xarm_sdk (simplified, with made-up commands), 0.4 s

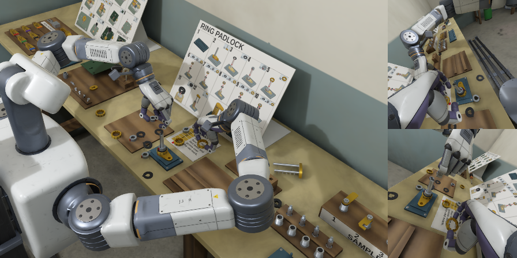R 520 -76 38, -14 9 -99, 14 99 7, 17, tips 17 24 106, 17 68 108, 6 44 66, -10 41 59, -21 41 53. L 423 38 98, -14 -4 -99, -21 98 -1, 22, tips 17 -21 106, 17 -73 108, 6 -43 74, -9 -40 66, -21 -39 59. Base. Camera -173 -817 952, 51 57 -64, 76 -65 1
right.set_servo_cartesian([519.6, -76.4, 37.7, 175.7, -8.8, 172.7])
right.set_gripper_position(152)
right.move_thumb(17.0, 23.8, 106.1)
right.move_index(17.1, 68.0, 107.7)
right.move_middle(6.2, 43.9, 66.3)
right.move_ring(-9.6, 41.0, 58.7)
right.move_little(-21.4, 40.9, 53.2)
left.set_servo_cartesian([422.9, 37.6, 97.6, -179.7, -8.6, -167.7])
left.set_gripper_position(197)
left.move_thumb(16.9, -21.1, 106.1)
left.move_index(17.0, -73.4, 107.6)
left.move_middle(6.4, -43.3, 73.9)
left.move_ring(-9.5, -39.7, 66.4)
left.move_little(-21.5, -39.3, 59.3)
base.move(0.0, 0.0, 0.0)

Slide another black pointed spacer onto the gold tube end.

right.set_servo_cartesian([468.8, -36.3, 85.3, 178.0, -9.0, 143.0])
right.set_gripper_position(19)
right.move_thumb(17.0, 27.2, 105.2)
right.move_index(18.1, 63.0, 106.2)
right.move_middle(6.2, 44.4, 64.8)
right.move_ring(-10.6, 42.0, 57.7)
right.move_little(-21.0, 41.1, 52.7)
left.set_servo_cartesian([423.2, 89.7, 77.4, -180.0, -9.1, -138.2])
left.set_gripper_position(195)
left.move_thumb(16.8, -21.0, 106.1)
left.move_middle(6.4, -43.3, 73.7)
left.move_ring(-9.5, -39.6, 65.9)
left.move_little(-21.4, -39.2, 59.3)
base.move(0.0, -0.2, 0.0)
